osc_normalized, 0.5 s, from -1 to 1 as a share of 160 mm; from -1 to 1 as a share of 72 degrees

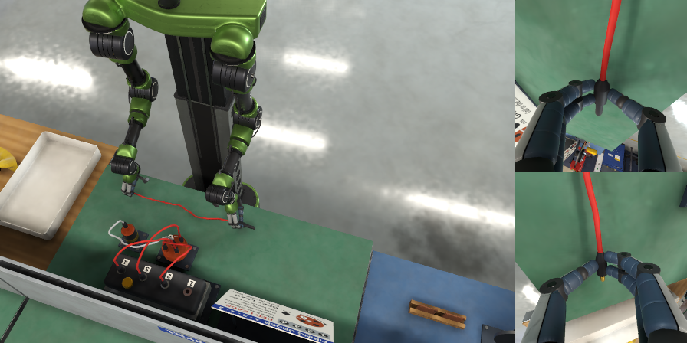R 300 -219 36, 27 -13 -95, 96 0 27, 8, tips 0 -12 144, 12 12 146, -12 13 146. L 297 291 36, 26 35 -90, -96 0 -27, 15, tips 0 16 144, 12 -16 147, -12 -15 146. Base. Camera 1087 631 1852, -50 -16 -85, -31 95 0

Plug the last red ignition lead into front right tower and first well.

[-0.012, 0.016, 0.099, -0.001, -0.082, 0.000, 1.00, 0.000, 0.000, 0.000, 0.000, 0.000, 0.000, 0.000, 0.000, 0.000, -0.009, -0.016, 0.106, 0.000, -0.083, 0.000, 1.00, 0.000, 0.000, 0.000, 0.000, 0.000, 0.000, 0.000, 0.000, 0.000, 0.000, 0.000, 0.000]
